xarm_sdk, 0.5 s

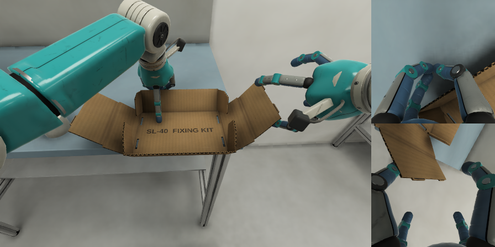R 428 -194 129, 77 22 -60, 64 -31 71, 107, tips 0 -61 123, 60 0 123, 0 59 123, -60 0 123. L 573 73 37, 43 1 -90, 3 -100 0, 4, tips 0 9 123, 9 0 124, 0 -9 123, -100 0 105. Base. Head 0 46. Camera 156 0 325, 70 0 -72, 0 -100 0
right.set_servo_cartesian([427.6, -194.0, 129.3, 130.2, -22.2, 88.2])
right.set_gripper_position(719)
right.move_thumb(0.0, -60.6, 122.7)
right.move_index(59.7, 0.0, 123.0)
right.move_middle(0.0, 59.5, 123.1)
right.move_ring(-59.7, 0.0, 123.1)
left.set_servo_cartesian([572.5, 72.9, 37.3, 179.8, -25.5, 2.0])
left.set_gripper_position(30)
left.move_thumb(0.0, 8.7, 123.2)
left.move_index(8.7, 0.0, 123.6)
left.move_middle(0.0, -9.2, 123.4)
left.move_ring(-100.0, 0.0, 104.8)
base.move(0.0, 0.0, 0.0)
head.move(0.0, 45.8)

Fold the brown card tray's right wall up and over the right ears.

right.set_servo_cartesian([425.6, -183.6, 130.6, 144.0, -33.8, 67.1])
right.set_gripper_position(710)
right.move_thumb(0.0, -58.6, 123.7)
right.move_index(60.0, 0.0, 123.0)
right.move_middle(0.0, 59.2, 122.9)
right.move_ring(-60.1, 0.0, 123.0)
left.set_servo_cartesian([570.4, 74.2, 27.3, 179.9, -27.5, 2.4])
left.set_gripper_position(26)
left.move_thumb(0.0, 8.4, 122.4)
left.move_index(8.2, 0.0, 123.3)
left.move_middle(0.0, -8.7, 122.7)
left.move_ring(-99.8, 0.0, 105.1)
head.move(-0.1, 45.9)
